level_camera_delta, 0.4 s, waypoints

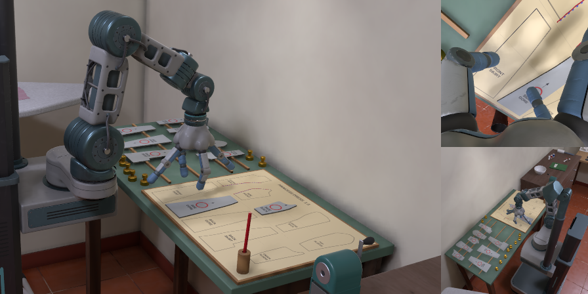R -30 723 1655, 0 100 -1, 51 -1 -86, 69, tips 0 -44 158, 124 0 138, 0 44 158, -124 0 138. Base. Camera 770, 2 35 93, 100 -7 0

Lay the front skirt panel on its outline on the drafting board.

R439500636501496501502t500499500i500500500m500501500r500500500 B500500500
